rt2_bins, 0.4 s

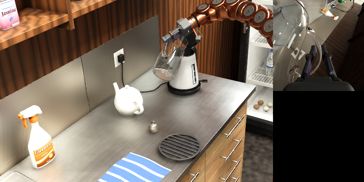R 545 -513 342, 90 17 -40, 25 54 80, 18. Camera 883 1066 991, -10 -87 -49, -98 16 -8

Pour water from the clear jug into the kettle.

0 121 120 136 143 114 126 255
